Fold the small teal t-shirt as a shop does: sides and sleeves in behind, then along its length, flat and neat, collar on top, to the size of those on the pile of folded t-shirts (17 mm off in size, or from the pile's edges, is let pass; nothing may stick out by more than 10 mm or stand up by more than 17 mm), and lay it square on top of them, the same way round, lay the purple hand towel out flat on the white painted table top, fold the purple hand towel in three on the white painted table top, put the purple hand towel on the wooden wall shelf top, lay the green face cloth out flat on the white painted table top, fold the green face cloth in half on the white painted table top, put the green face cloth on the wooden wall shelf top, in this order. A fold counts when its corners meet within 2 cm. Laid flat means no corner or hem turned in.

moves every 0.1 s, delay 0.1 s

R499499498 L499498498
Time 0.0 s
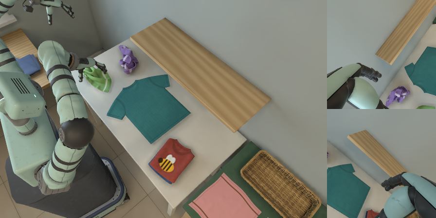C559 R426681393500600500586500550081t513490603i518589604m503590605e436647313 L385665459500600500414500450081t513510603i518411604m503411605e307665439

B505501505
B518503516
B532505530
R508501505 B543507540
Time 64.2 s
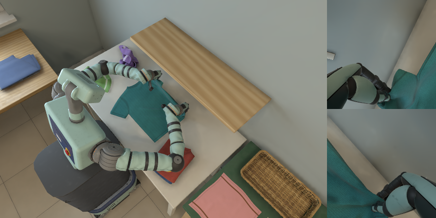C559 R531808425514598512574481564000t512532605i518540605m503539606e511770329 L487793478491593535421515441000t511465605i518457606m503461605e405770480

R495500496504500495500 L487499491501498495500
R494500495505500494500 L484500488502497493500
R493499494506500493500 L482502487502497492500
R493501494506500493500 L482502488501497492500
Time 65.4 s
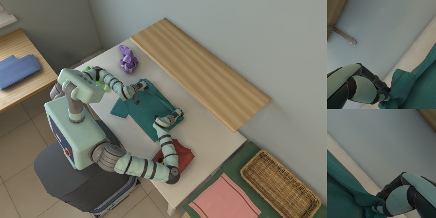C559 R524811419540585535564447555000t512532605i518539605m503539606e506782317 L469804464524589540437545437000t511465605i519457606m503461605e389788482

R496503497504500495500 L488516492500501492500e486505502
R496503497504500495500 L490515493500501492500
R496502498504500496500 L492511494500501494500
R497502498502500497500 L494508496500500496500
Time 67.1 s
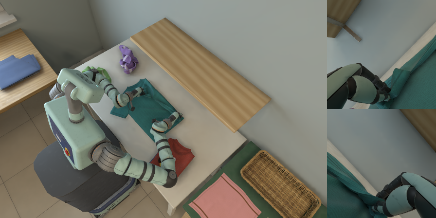C559 R523813418547579540560438551000t512532605i518539604m503539606e503786315 L465812461536584540443554438000t511465605i519457606m503461605e383791482

R499496500498500503500t505528486i498487493m501494495 L498498500499501501500t505472486i497518491m501505496
Rt502508496i500505500m500508500 L498498499499501501500t502494496i499500499m500492500
Rt501493499i500515501m500516499 L499498499t501510499i499489499m500485500
Rt501490500i500518501m501515500 Lt501514499i499487499
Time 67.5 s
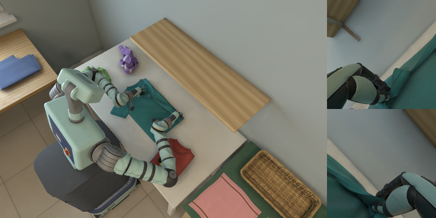C559 R523812418545581539561441553000t512533604i518545605m503546605e504785315 L464811461536585538442552438000t512465604i518453606m504454605e382790483

R498498499499500501500t501487501i499514500m501512500 Lt501515500i499488499m500487500
R498498499497500504500t500493501i500505500m500505501e504493503 L498499499498501502500t500508500i500494500m500494500
R498497498495500506500t500498500m500501500 L497498498495502505500t500502500i500499500m500498500
R496498497493500508500i500498500 L495498497494502506500i500502500
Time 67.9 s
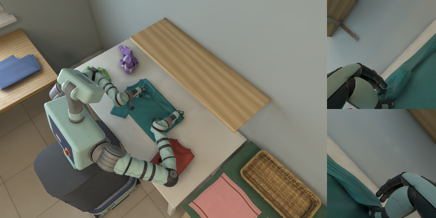C559 R522812418540585535564447555022t513522605i518557605m503556605e505783316 L464812460533588534439548437023t513478604i518443605m504443605e382789483

R494498496493500509500 L493499496493502507500
R493499495493500509500 L493499495493502507500e500495504
R493499494492500508500 L493499494493502507500e500494504
R493498494492500508500 L492499494494502507500
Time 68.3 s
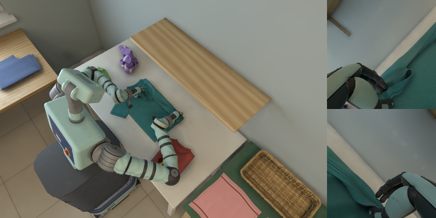C559 R520813415529593525570462560021t513523604i518556605m504556605e507779317 L461812458524594524432534435021t513477604i518445605m504444605e381788484

R492498494493500509500 L492498493494503506500
R490499493493500509500 L491498493494503506500
R490499492492500509500 L491498494494502507500
R491498492492500509500 L492498494494502507500
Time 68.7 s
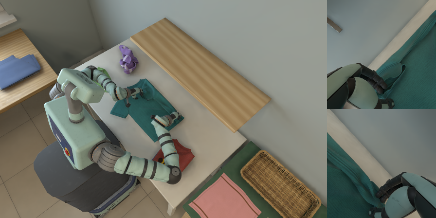C559 R516813412516598514574479564021t513523604i518556605m504556605e508776317 L457812455516598514427521435021t513477604i518445605m504444605e380787485

R491498493493500508500 L493498495494503506500
R492496494495500506500 L493496496496504505500
R493493494496500504500 L493493497498505504500
R493489495497500504500 L494489498498505503500
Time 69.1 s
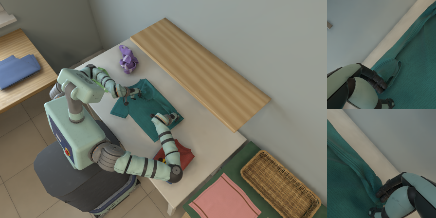C559 R512812409506600506576491565021t513523604i518556605m504556605e509772318 L454811453508599507422511438021t513477604i518445605m504444605e380785486

R494486496497500504500 L495486499498505503500
R495483496497500503500 L495483499498505503500
R496482496498500502500 L495481500498505502500
R497484497498500502500 L496484500498504502500
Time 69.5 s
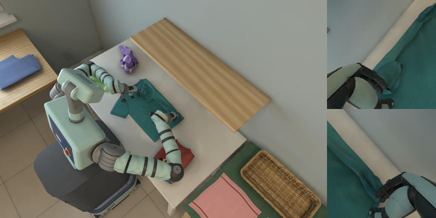C559 R510806407502600502576497565021t513523604i518556605m504556605e510767318 L452805452505600503417506444021t513477604i518445605m504444605e379779489

R497487499498500502500 L498488500499502502500
R498492499 L499493500500501501500
hold
hold
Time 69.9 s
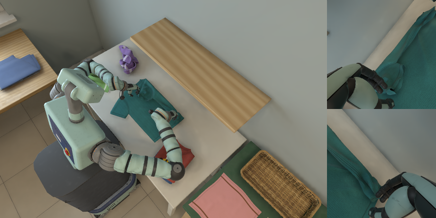C559 R509803406500600500576500565021t513523604i518556605m504556605e511765318 L452802453503600503416504446021t513477604i518445605m504444605e379777490

R499498500 L499497499
R499492500e499492501 L499492499e498487502
R499483499501500499500e497483499 L498484499500500499500e495473501
R498476498e494478498 L498477499e493466499
R497472498e494476500 L498472499e494464497
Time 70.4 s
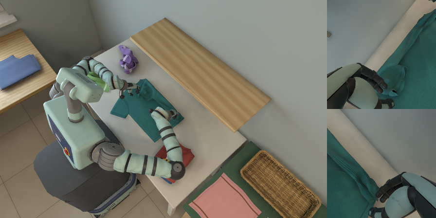C559 R510798407501600501576499565021t513523604i518556605m504556605e510758318 L452797453504600503416505446021t513477604i518445605m504444605e377766490

R499474499e494477501 L498474499e494468496
R500478500e494480501 L499478500e494474495
R500481501e494482501 L500480500e494477494
R499481501e494481501 L500480500e494477494
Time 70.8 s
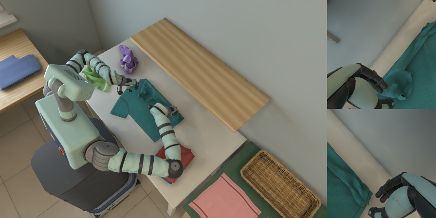C559 R509787406501600501576499565021t513523604i518556605m504556605e507748317 L452786452504600503416505446021t513477604i518445605m504444605e375753489

R499480500e494481500 L499481500e494477494
R499481499500500500500e494483500 L499482499e495478494
R499486499e493486500 L499486499e495482494
Re495493501 L499494500e496490495
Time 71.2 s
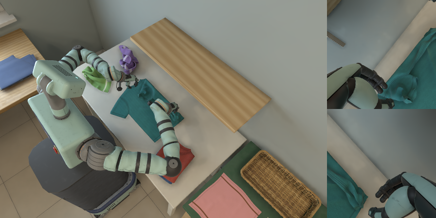C559 R509779406500600501576499565021t513523604i518556605m504556605e504740317 L452778453504600503416505446021t513477604i518445605m504444605e372743486

R500500500 L500498500500500501500e499497498
L500499500
R500498500500500500500
hold
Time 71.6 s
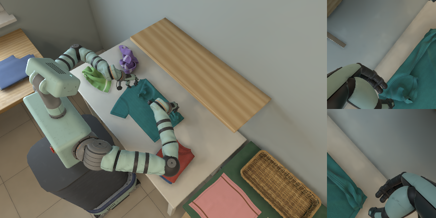C559 R510780407500600501576499565021t513523604i518556605m504556605e504739317 L452778453503600502416504446021t513477604i518445605m504444605e372742486

R498497499500500500500t500499500i500501500m500501500 Lt500501500i500499500m500499500
R494500495 L494501495500499499500
R489505490 L489507491499498500500
R483511484 L483513485499496501500
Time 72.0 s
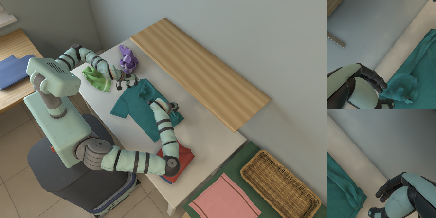C559 R508780405500600501576499565022t513522604i518557605m504557605e503740315 L451779451503600502416504445022t513478604i518444605m504443605e372743485

R479516479 L477519480499495501500
R476520476499500500500 L473522477499494501500
R475522475 L472524475499494501500
R475524476 L471526475499494501500
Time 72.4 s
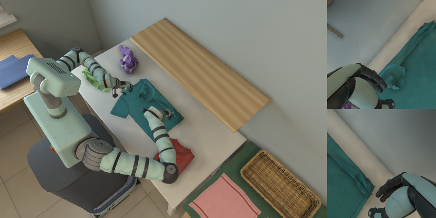C559 R499789396500600500576499565022t513522604i518557605m504557605e501744307 L440789443502600501421502439023t513478604i518444605m504443605e371750483

R477525477 L471526476499494502500
R479525479 L473526477500494501500
R480525481 L474525477500495500500
R484521484 L478521481500496500500
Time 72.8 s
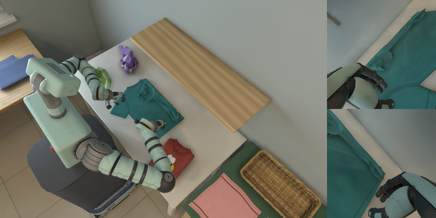C559 R490800386500600500576500565023t513522604i518557605m504557605e497750300 L428801432501600500427501432023t513478604i518444605m504443605e369763478

R488516488 L483516486500497501500
R493509494 L490509492500498501500e499509495
hold
hold
